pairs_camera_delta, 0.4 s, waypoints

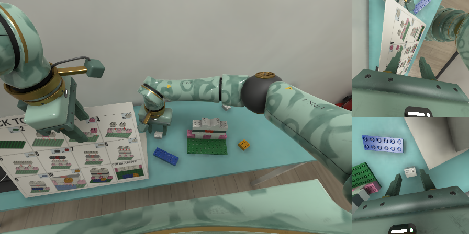R -73 55 644, -3 63 77, -99 -13 8, 48. L -211 21 362, 0 53 85, 26 82 -51, 48. Base. Head -9 57. Camera 620, 0 -54 -84

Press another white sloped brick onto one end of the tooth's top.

R: position x=+1 y=+12 z=+23 rotation rx=+0.0 ry=+0.2 rz=+0.3 | L: position x=+0 y=+0 z=+0 | base forward=+0 left=+0 turn_left=+0.0
